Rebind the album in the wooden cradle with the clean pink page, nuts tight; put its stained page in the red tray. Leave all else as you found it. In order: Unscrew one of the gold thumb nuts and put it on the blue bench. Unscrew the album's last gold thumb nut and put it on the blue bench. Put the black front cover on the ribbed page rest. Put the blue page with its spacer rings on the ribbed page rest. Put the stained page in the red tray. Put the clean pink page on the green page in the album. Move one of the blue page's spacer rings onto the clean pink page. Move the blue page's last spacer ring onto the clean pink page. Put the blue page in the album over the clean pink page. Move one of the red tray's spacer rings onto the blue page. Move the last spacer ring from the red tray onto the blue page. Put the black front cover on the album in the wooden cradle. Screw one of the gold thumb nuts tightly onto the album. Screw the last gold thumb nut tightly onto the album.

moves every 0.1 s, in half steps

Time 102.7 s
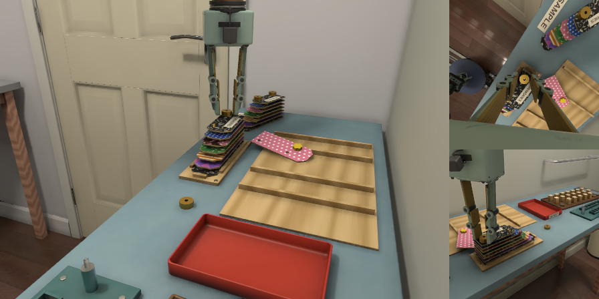C524 R504565480500600500599500512038e428406430

R500500500500584500500
R500500500500586500500
R500500500500584500500
R500500500502574499500
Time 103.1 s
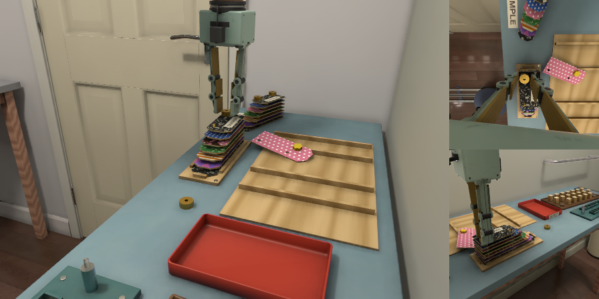C524 R504565480500600500585500447038e428406430

R500500500500544500500
hold
R501500502500500500500
R500500500500500500479
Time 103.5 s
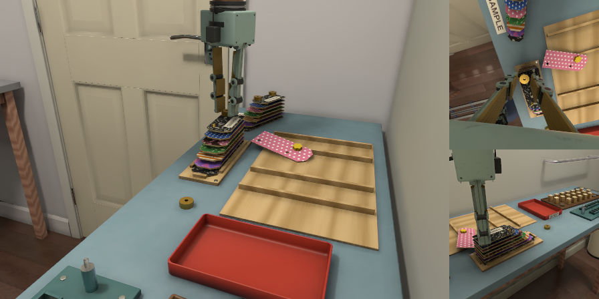C524 R504565480500600500572500431038e428406429

hold
hold
hold
hold
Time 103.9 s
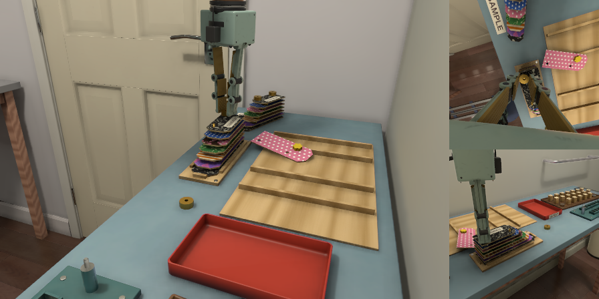C524 R504565480500600500572500431027e428406429

hold
R500500500500488500500
R500500500500458500500
R500500500500430500500
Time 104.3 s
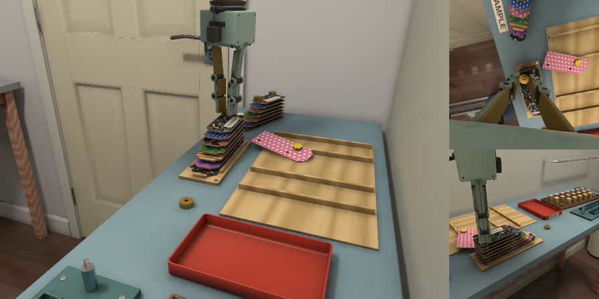C524 R504565480500600500576500435026e428406429

R500500500500418500500
R500500500502416499500
R500500500502416499500
R500500500500416500500
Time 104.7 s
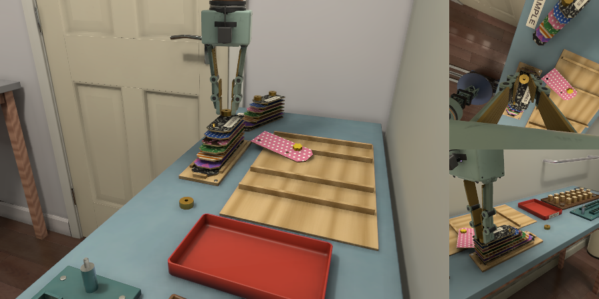C524 R504565480500600500600500496026e428405429

R500500500500416500500
R500500500500416500500
R500500500500416500500
R501500502500416500500
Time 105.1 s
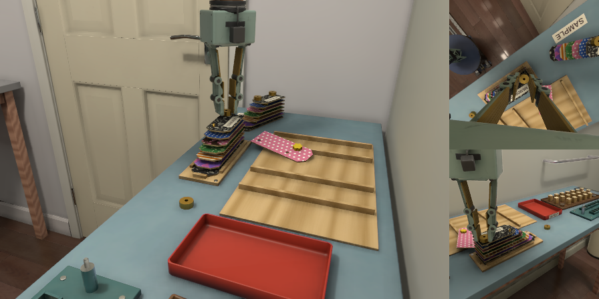C524 R504565480500600500585500553026e428406429

R501500502500416500500
R500500500502416499500
R500500500502416499500
R500500500502416499500
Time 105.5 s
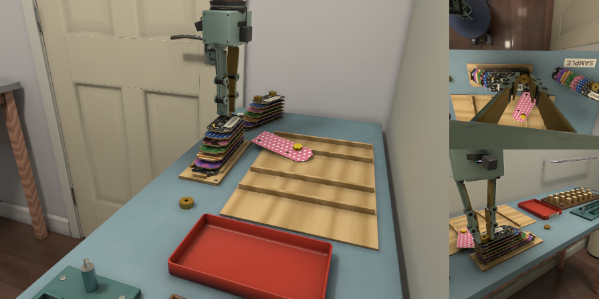C524 R504565480500600500539500592026e428406429

R500500500500416500500
R500500500500416500500
R500500500500416500500
R500500500500416500500
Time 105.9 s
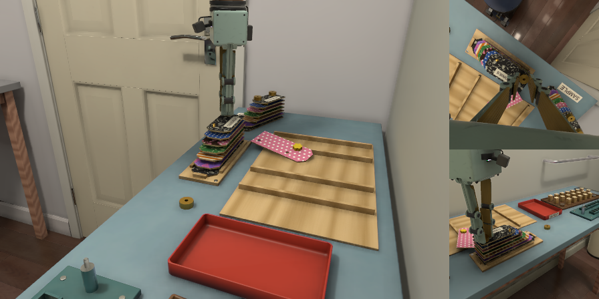C524 R504565480500600500480500598026e428406430

R500500500500414500500
R498500501502414499500
R498500501502416499500
R500500500500416500500
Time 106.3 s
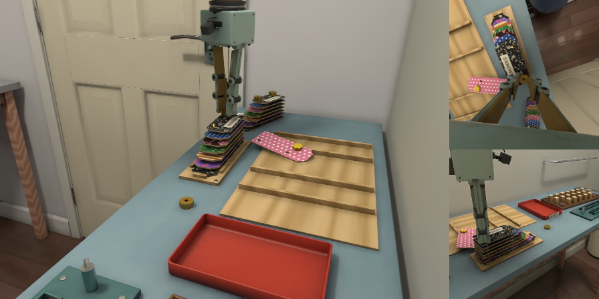C524 R504565480501600500427500568026e428405429

R500500500500416500500
R500500500501416502500
R500500500500416500500
R500500500500416500500
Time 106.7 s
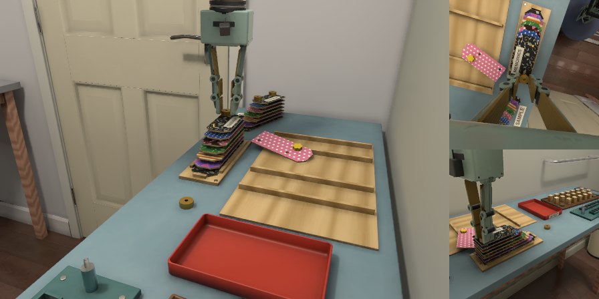C524 R505565480500600500401500515026e428405429

R498500501500416500500
R500500500500416500500
R500500500500416500500
R500500500500416500500
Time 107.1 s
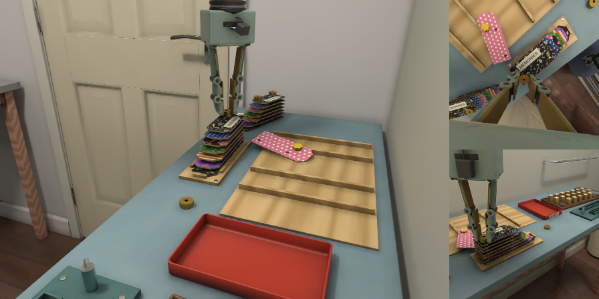C524 R504565480500600500410500456026e428405429

R500500500500416500500
R500500500500416500500
R500500500500416500500
R500500500500416500500
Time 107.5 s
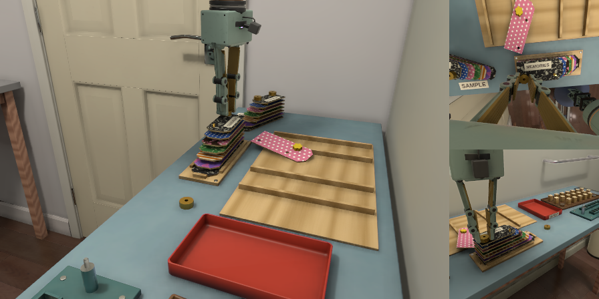C524 R504565480500600500452500413026e428405429

R500500500500416500500
R500500500500416500500
R500500500500416500500
R500500500500418500500
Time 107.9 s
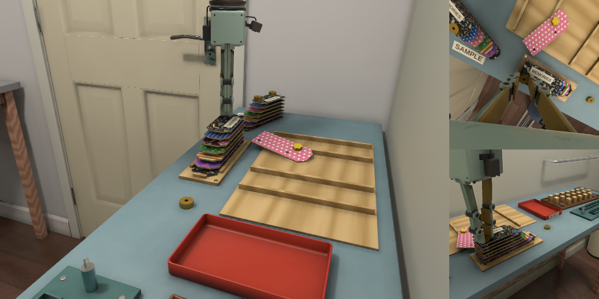C524 R504565480500600500503500400026e428406429

R500500500500442500500
hold
hold
hold
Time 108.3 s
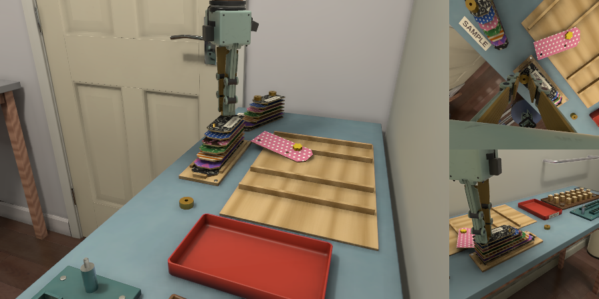C524 R504565480500600500535500406026e428405429

R500498500500500500511
hold
hold
hold
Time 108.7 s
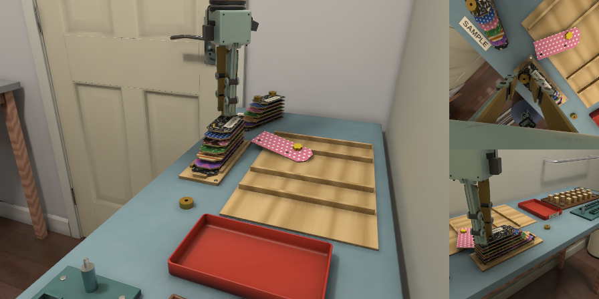C524 R504565480500600500535500406037e428405429

R500502500500512500500
R500500500500544500500
R500500500500572500500
R500500500500584500500
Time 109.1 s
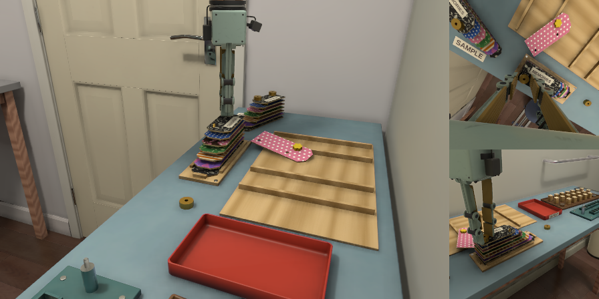C524 R504565480500600500508500400037e428405429

R500500500500584500500
R500500500500584500500
R500500500500584500500
R500500500500584500500
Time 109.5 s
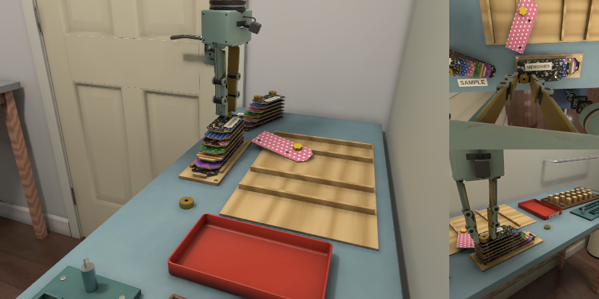C524 R504565480500600500450500413037e428405429

R500500500500584500500
R500500500500584500500
R500500500500584500500
R500500500500584500500
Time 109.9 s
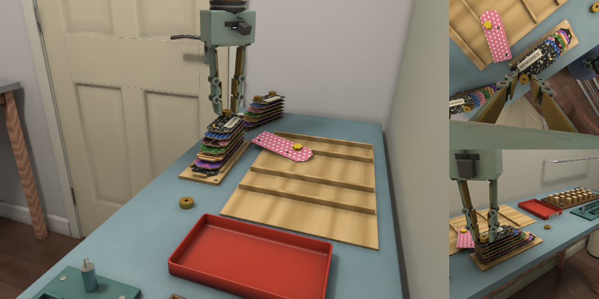C524 R504565480500600500407500464037e428405429

R500500500500584500500
R500500500500584500500
R500500500500584500500
R500500500500584500500
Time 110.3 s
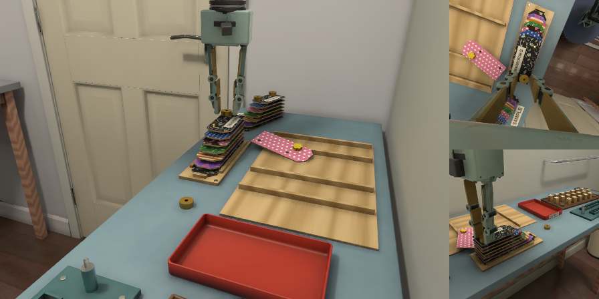C524 R504565480500600500403500524037e428405429

R500500500500574500500
R500500500500544500500
hold
hold
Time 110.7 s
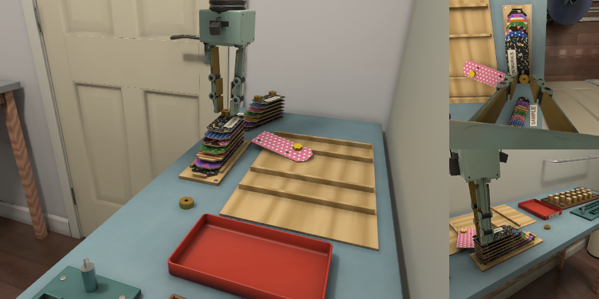C524 R504565480500600500413500549037e428405429

R500500500500498500480
hold
hold
hold
hold
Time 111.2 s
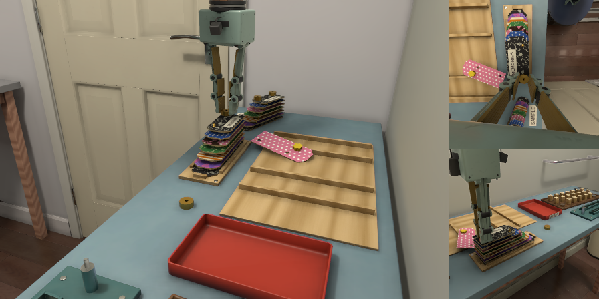C524 R504565480500600500413500549027e428405429

hold
hold
hold
R501500502500490500500
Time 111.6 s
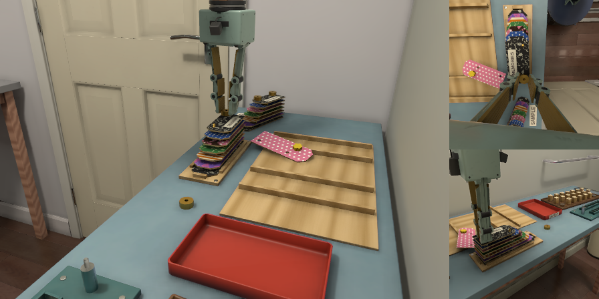C524 R504565480500600500413500549026e428405429

R501500502500460500500
R500500500500432500500
R500500500500418500500
R500500500500416500500
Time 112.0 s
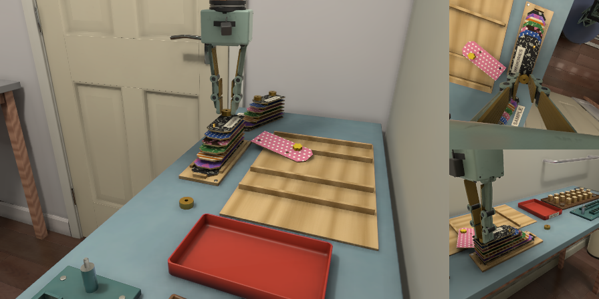C524 R505565480500600500401500510026e428405429

R500500500500416500500
R498500501500416500500
R498500501500416500500
R500500500500416500500
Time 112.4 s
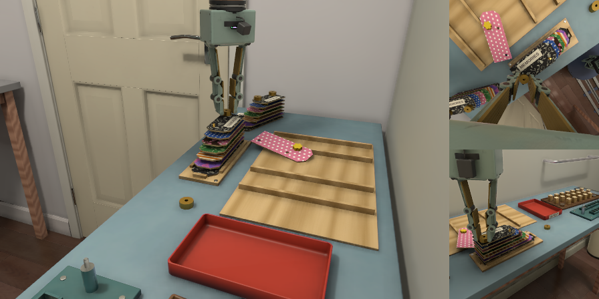C524 R504565480500600500409500458026e428405429

R500500500500416500500
R500500500500416500500
R500500500500416500500
R500500500500416500500
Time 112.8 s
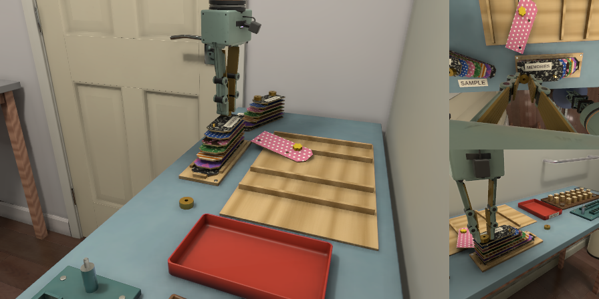C524 R504565480500600500456500410026e428405429

R500500500500416500500
R500500500500416500500
R500500500500416500500
R500500500500424500500
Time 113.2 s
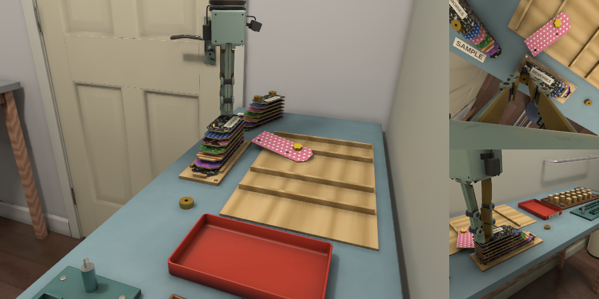C524 R504565480500600500515500401026e428405429

R500498500500452500500
R500496500
R500494500
R500494500
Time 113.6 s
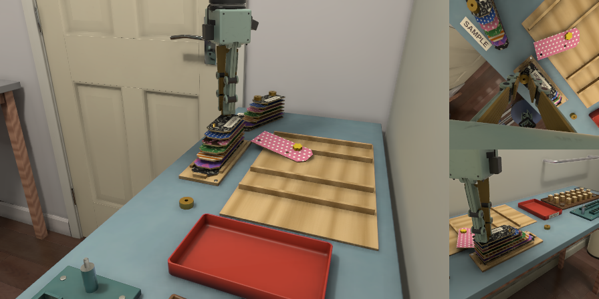C524 R504564480500600500535500406026e428405429

hold
hold
hold
R499492498500502500500
R498484494500506500500
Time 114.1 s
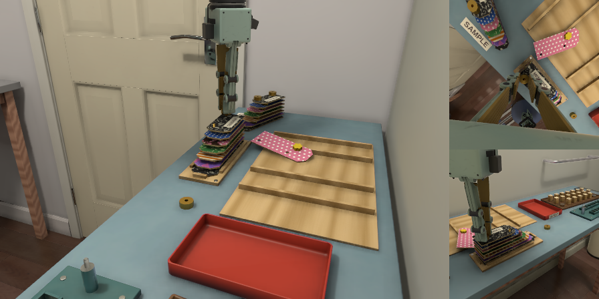C524 R504563480500600500535500406026e427405429

R495478479500512500500
R489478457500520500500
R483484427501528502500
R480490405501534502500
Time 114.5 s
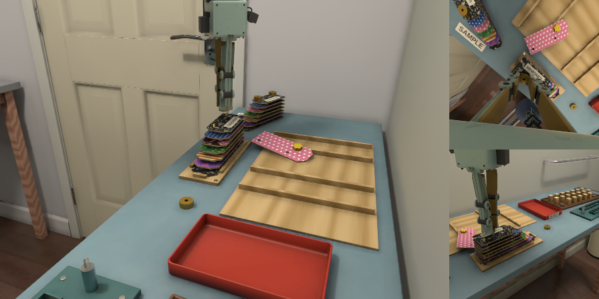C524 R503559472501600501522500402026e424400423

R474496390499538503500
R472498383497538503500
R472500378496540501500
R472500378496540501500
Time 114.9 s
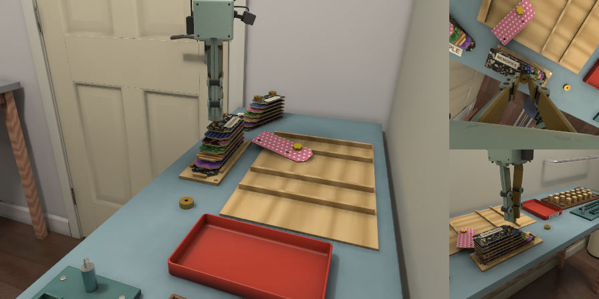C524 R498558451501600502498502400026e420393409

R472500378496540501500
R471500381494538502500
R476508394494536502500
R479518410495536504500
